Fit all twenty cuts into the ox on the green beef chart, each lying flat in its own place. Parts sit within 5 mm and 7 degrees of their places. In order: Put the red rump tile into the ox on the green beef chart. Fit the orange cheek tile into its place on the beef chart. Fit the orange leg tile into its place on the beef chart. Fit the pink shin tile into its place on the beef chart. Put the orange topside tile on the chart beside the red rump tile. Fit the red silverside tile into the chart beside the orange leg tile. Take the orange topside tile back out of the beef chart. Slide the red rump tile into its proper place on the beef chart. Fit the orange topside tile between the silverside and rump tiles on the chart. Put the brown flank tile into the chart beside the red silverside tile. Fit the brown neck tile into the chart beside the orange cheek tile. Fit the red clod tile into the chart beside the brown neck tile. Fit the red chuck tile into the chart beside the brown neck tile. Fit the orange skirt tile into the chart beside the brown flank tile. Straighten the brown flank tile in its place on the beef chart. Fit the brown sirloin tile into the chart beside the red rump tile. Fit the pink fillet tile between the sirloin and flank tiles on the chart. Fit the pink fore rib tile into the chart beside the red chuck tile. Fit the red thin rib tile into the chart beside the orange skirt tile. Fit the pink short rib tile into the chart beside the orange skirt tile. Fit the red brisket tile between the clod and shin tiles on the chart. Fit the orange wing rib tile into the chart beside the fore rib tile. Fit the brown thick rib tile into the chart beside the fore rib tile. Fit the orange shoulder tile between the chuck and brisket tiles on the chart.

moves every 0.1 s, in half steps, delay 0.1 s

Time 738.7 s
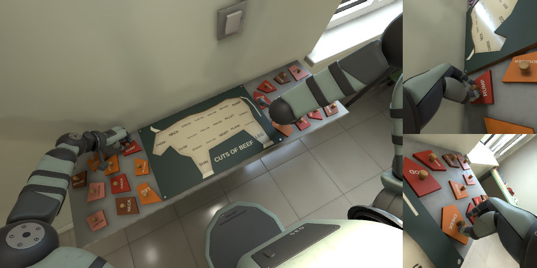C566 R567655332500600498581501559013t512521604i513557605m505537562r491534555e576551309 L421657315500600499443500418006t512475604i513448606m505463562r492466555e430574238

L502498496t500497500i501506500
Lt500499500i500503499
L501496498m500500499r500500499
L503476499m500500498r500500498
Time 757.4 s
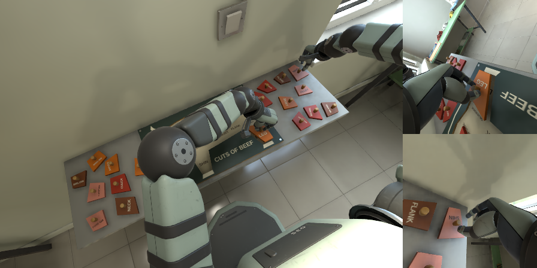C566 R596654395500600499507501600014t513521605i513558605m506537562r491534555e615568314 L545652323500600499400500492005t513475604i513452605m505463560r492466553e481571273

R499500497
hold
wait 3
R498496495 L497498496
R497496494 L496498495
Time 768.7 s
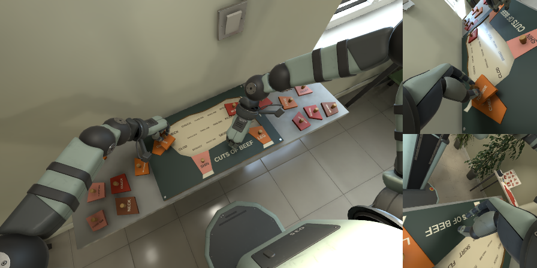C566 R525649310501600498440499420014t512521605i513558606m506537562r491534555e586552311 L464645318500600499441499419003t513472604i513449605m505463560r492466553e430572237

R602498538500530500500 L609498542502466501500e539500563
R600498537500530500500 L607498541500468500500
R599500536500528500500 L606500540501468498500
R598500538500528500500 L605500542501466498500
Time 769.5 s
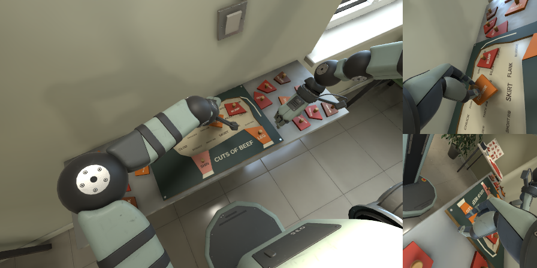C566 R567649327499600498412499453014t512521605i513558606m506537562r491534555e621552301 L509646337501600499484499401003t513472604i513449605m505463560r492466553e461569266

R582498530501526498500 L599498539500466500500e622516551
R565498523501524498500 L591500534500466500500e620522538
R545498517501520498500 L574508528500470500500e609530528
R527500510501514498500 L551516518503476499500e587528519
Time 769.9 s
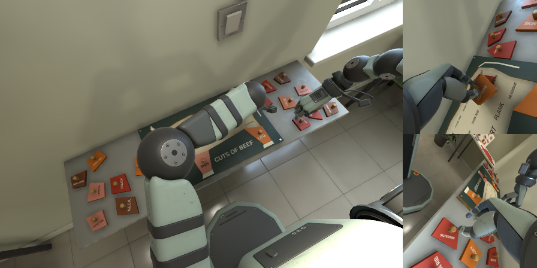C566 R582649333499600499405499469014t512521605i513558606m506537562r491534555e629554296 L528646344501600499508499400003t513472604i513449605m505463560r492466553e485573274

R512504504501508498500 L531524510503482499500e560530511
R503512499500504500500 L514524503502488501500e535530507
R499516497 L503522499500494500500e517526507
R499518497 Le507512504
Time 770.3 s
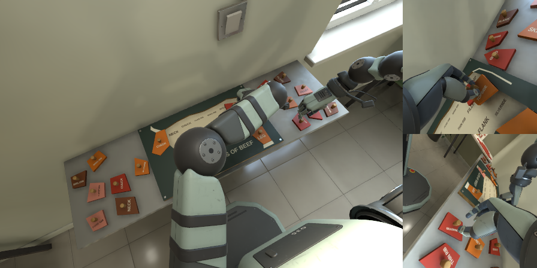C566 R583652334500600499404499473014t512521605i513558606m506537562r491534555e630555297 L533651346501600499518499402003t513472604i513449605m505463560r492466553e493578276

R499514497 L499502497
hold
R497500496
hold
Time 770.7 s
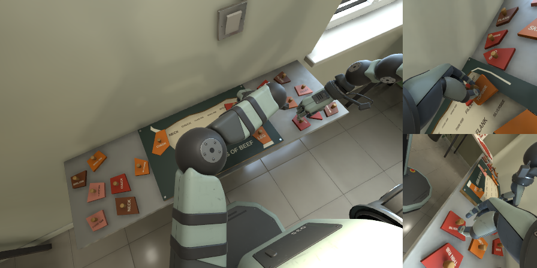C566 R583654334500600499404499473014t512521605i513558606m506537562r491534555e630556298 L533652346501600499518499402003t513472604i513449605m505463560r492466553e493579276

L497498496
hold
hold
R497498496
R497498494
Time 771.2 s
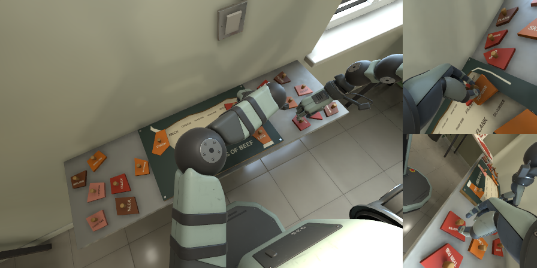C566 R583654334500600499404499473014t512521605i513558606m506537562r491534555e630556298 L533652346501600499518499402003t513472604i513449605m505463560r492466553e493579276

hold
hold
R499508497 L495500497
R497518496t501504500i500498500 L493502496500498500500
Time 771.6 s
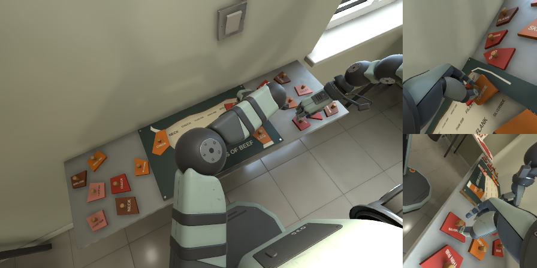C566 R583655334500600499404499473014t512521605i513558606m506537562r491534555e630557298 L532652346501600499518499402003t513472604i513449605m505463560r492466553e493579276

R497524496t501507500i500494500
R499520497t500507500 L497502496
R499512497t500506500i500494500 L499504497
R499502497503500499500t500506500i501494500 L499506497
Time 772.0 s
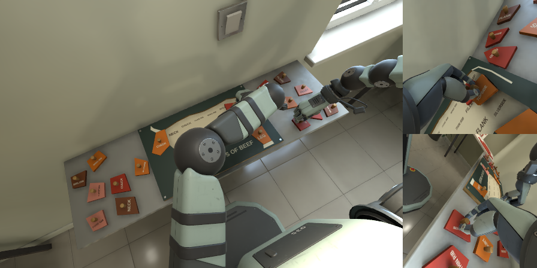C566 R583659334500600499404499473005t513527605i513552606m506537562r491534555e629559300 L532653346501600499519499402003t513472604i513449605m505463560r492466553e493579276

Rt500506500i501494500 L499508497
Rt500503499i500497499 L499510497t501499500i500501500
Ri500497498m500500499r500500499 L500510500t500499500
Rr500500498 L500508500t500501500i500499500
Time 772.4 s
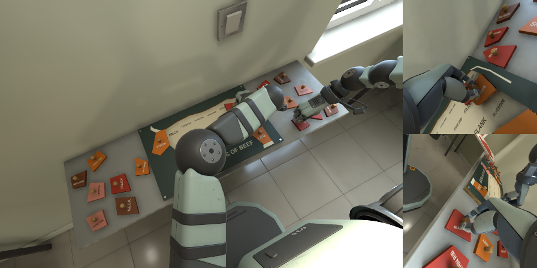C566 R583659333500600500404500473003t512528605i513551606m506537562r491534555e629559300 L532655346501600499518499402004t513472604i513449605m505463560r492466553e493580276

Rm500500498 L501506498
Lt500501500i500498500
Lt500501500i500497500
Lt500504500i499495500
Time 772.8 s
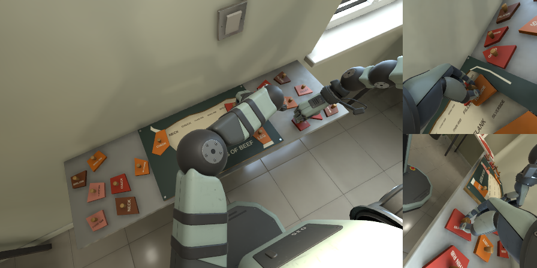C566 R583659333500600500404500473003t512528605i513551605m506537560r491534554e629559300 L532655347501600500519499402004t512473604i513449604m505463560r492466553e494580276

Lt500506500i499493500
Li499492501
Lt501506500i500493501
Li500494501
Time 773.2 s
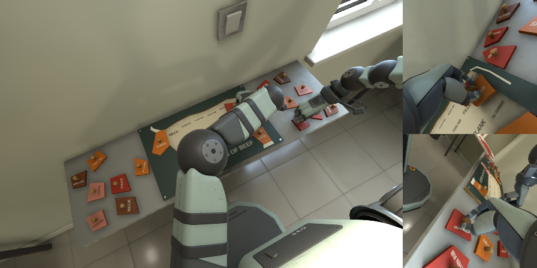C566 R583659333500600500404500473003t512528605i513551605m506537560r491534554e629559300 L532655347501600500519499402011t512477604i513444604m505463560r492466553e494580276

Lt501504501i500495501
Li499495501m500500502r500500503
Lt500499500i500499500r500500502
L497504496i500501500m500500501r500500501
L496500495501500503500m500500499r500500499
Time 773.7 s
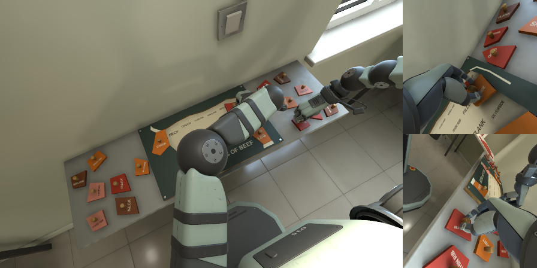C566 R583659333500600500404500473003t512528605i513551605m506537560r491534554e629559300 L532655347501600500518499402014t513479604i513442605m505463562r492466555e494580276

L495498493
L497494494501500503500t500499500r500500499
L497492496m500500499
L499492497
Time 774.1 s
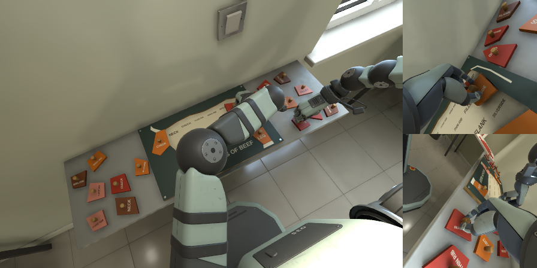C566 R583659334500600500404500473003t512528605i513551605m506537560r491534554e629559300 L532654346499600500518500402013t513478604i513442605m505463560r492466554e494580276

hold
Lm500500502r500500502
Lt500497501i500503501
hold
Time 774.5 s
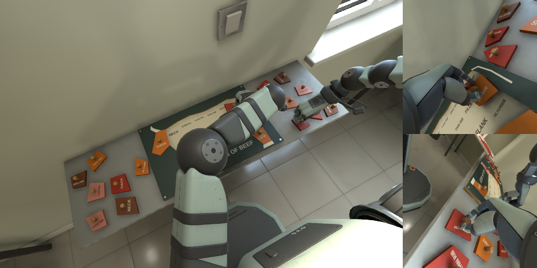C566 R583659334500600500404500473003t512528605i513551605m506537560r491534554e629559300 L532654346499600500518500402012t513478604i513443605m506463561r492466555e494579276

Lt500496500i500504500
Lt499495500i500506500
Lt499495500i500506500
Li500505500
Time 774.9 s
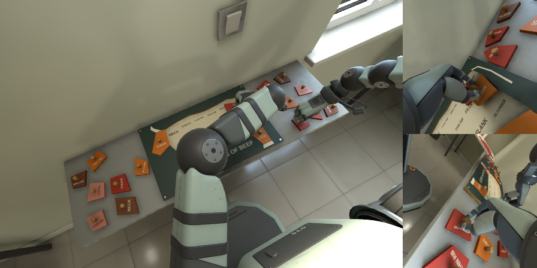C566 R583659334500600500404500473003t512528605i513551605m506537560r491534554e629559300 L532654346499600500518500402004t513473605i513448606m506463562r492466556e494579276

Lt500495500i501506500
Lt501498499i501504499r500500499
Lm500500499
Lr500500498
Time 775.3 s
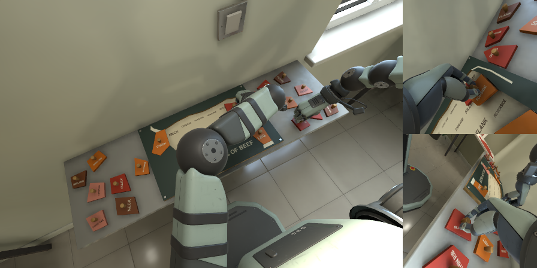C566 R583659334500600500404500473003t512528605i513551605m506537560r491534554e629559300 L532654346499600500518500402003t513473605i514450606m506463562r492466555e494579276

Lt500497499i500502499m500500498
L499496497
L500494496
L500494496502500501500
hold
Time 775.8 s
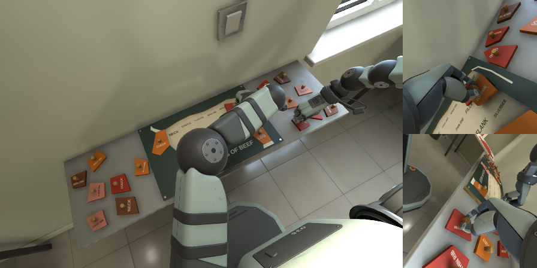C566 R583659334500600500404500473003t512528605i513551605m506537560r491534554e629559300 L532653346499600500518500402003t513473605i513450606m506463560r492466554e494579276

hold
L498498495
hold
L499496497499500497500
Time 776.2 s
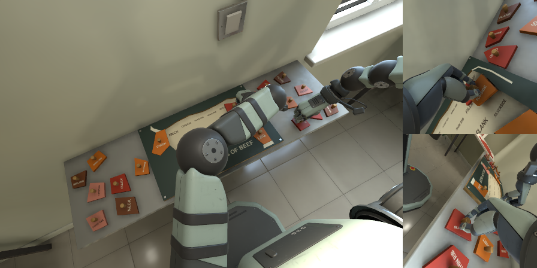C566 R583659334500600500404500473003t512528605i513551605m506537560r491534554e629559300 L532653346499600500518501402003t513473605i513450606m506463560r492466554e494579276

L499494497497502492500
L497494496496502486500
L496496498494502486500
L496498498495500488500
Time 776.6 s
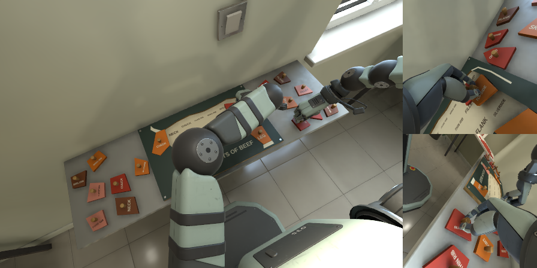C566 R583659334500600500404500473003t512528605i513551605m506537560r491534554e629559300 L532652346505600498517497402003t513473605i513450606m506463560r492466554e490579276

L499504497
L497506496
L496504498
L494502499
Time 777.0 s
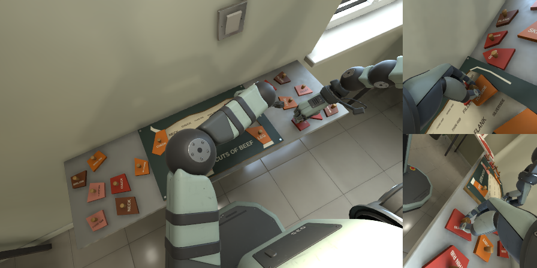C566 R583659334500600500404500473003t512528605i513551605m506537560r491534554e629559300 L532653346509600496517495402003t513473605i513450606m506463560r492466554e489580276

L495502497503500504500
L497502496503500508500
L503504495505500512500
L505506496505500512500
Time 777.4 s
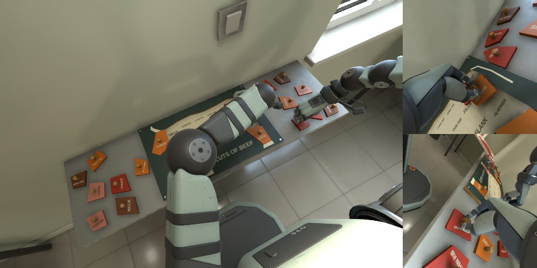C566 R582659334500600500404500473003t512528605i513551605m506537560r491534554e629559300 L531654346506600497517496402003t513473605i513450606m506463560r492466554e490580276

L506508497505500512500
L505508498503500508500
L504510497
L504510497
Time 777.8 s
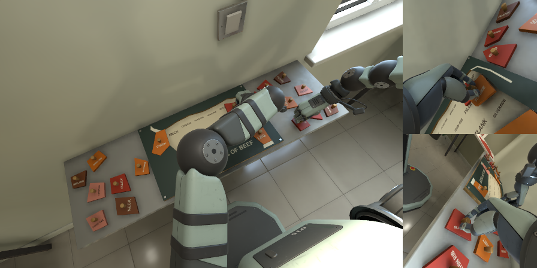C566 R583659333500600500404500473003t512528605i513551605m506537560r491534554e629559300 L532654346498600501518501402003t512472604i513451605m506463560r492466554e495580276

hold
hold
hold
L502508496
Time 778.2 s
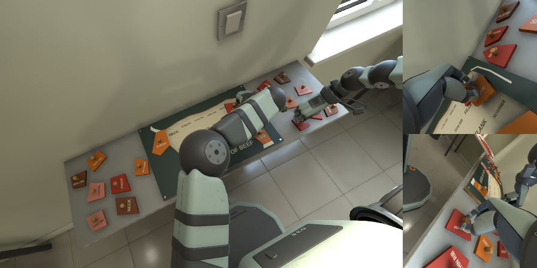C566 R582659333500600500404500473003t512528605i513551605m506537560r491534554e629559300 L532654347498600501518501402003t511473604i513451605m506463560r492466554e495580276

L502506496500500500500
L502504496500498500500
L505504496500496500500
hold
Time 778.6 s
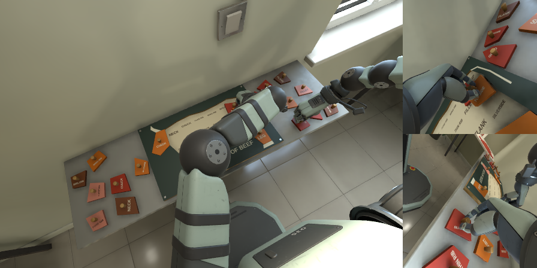C566 R583659334500600500404500473003t512528605i513551605m506537560r491534554e629559300 L532654347498600501519501402003t511472604i513451605m506463560r492466554e496580276

hold
hold
L501500494497498492500
L502494492494496486500
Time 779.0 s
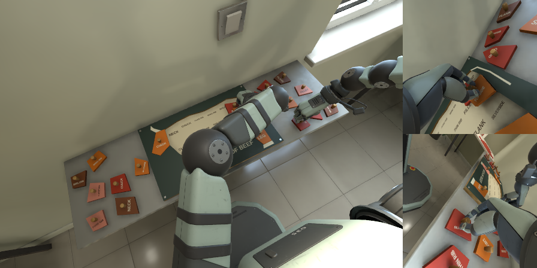C566 R583659333500600500404500473003t512528605i513551605m506537560r491534554e629559300 L533654347498600501520501402003t511472604i513450606m506463560r492466554e495580276

L499494493493498483500
L497496496494500486500
L497502496
L497504496500500496500
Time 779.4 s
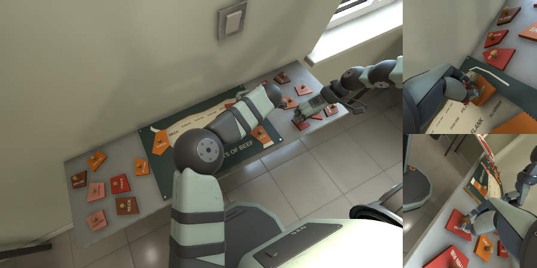C566 R583659334500600500404500473003t512528605i513551605m506537560r491534554e629559300 L533654346509600496521494402003t512472604i513450606m506463560r492466554e491580276

L496504498
L494504499500500500500
L494506499500500504500
L495506497503500508500
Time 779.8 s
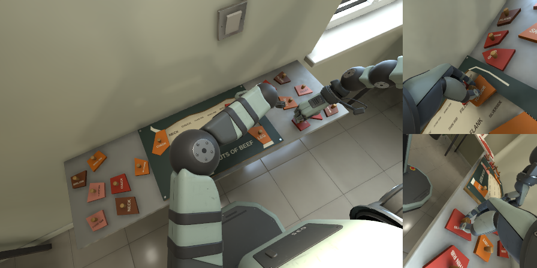C566 R583659333500600500404500473003t512528605i513551605m506537560r491534554e629559300 L533654346510599497521495402003t513473605i514451605m506463560r492466554e491581276

L497510496503500511500
L500512496504500514500
L503516495504500514500e528518503
L505520496503500511500e520526504
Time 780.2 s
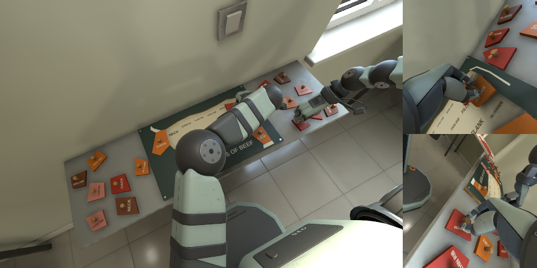C566 R583659333500600500404500473003t512528605i513551605m506537560r491534554e629559300 L533655346502600500521500402003t512473605i514452605m506463560r492466554e495581276

L504520497e513526505
L501522498e509522505
L500522500497500501500e507520504
L501522498
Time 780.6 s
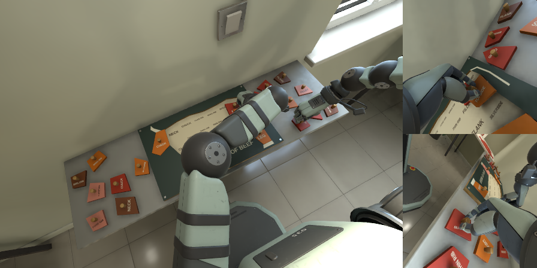C566 R582659333500600500404500473003t512528605i513551605m506537560r491534554e629559300 L533655346499600502521502402004t512474605i514453605m506463560r492466554e496583277

hold
hold
L501520498497504501500
L501518498495506502500
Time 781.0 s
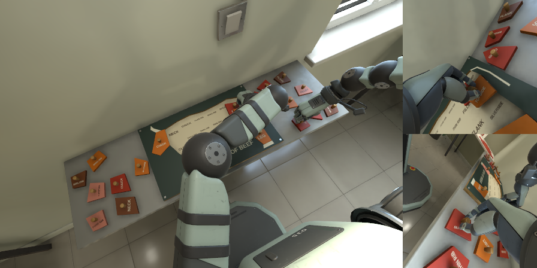C566 R583659333500600500404500473003t512528605i513551605m506537560r491534554e629559300 L533655347499600502522502402004t512474605i514453605m506463560r492466554e496583277

L498516499493510501500
L498516499494512499500
L498516499496510500500
hold
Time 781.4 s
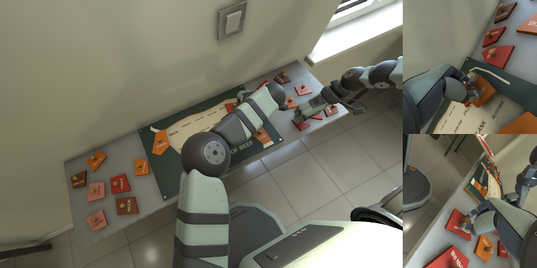C566 R583659333500600500404500473003t512528605i513551605m506537560r491534554e629559300 L533655347499600498515498401004t512474605i514453605m506463560r492466554e494583277

hold
L497512496497500494500
L495508497493500487500
L495506497492500485500
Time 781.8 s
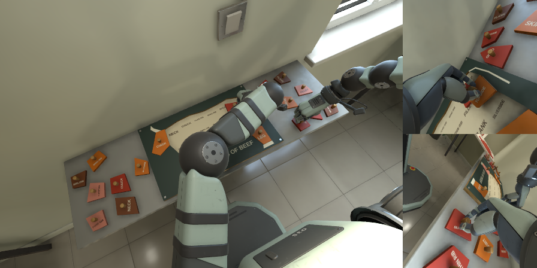C566 R583659333500600500404500473003t512528605i513551605m506537560r491534554e629559300 L533655347500600497514497401004t512474605i514453605m506463560r492466554e494583277

L495506497496502486500
L496510495497502492500
L497514496
L497514496497500501500
